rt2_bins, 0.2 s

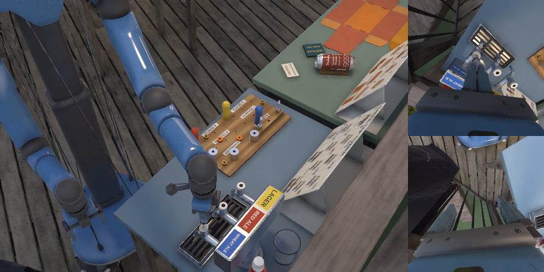R 478 -165 150, 0 0 -100, 0 100 0, 94. L 724 142 298, 0 0 -100, -72 70 0, 8. Base. Camera 1244 -154 1341, -56 33 -76, 54 84 -4

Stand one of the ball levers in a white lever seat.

0 128 128 128 128 128 128 0 128 128 119 128 128 128 242 128 128 128
